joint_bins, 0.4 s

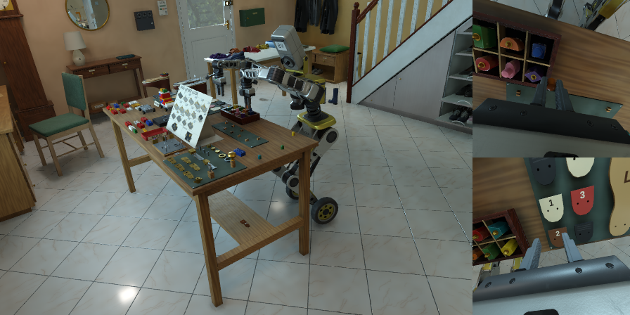R joints 122 70 -108 94 -78 102 12, 421 -400 921, -1 0 -100, 19 -98 0, 42. L joints 120 6 -100 93 -60 83 -86, 364 -49 916, 0 1 -100, -20 98 1, 17. Torso joints 254. Base. Camera 1158 1874 1609, -30 -84 -45, -92 37 -8

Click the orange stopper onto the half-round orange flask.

128 128 128 128 128 128 128 97 128 70 136 72 136 135 134 0 127 128 128 128
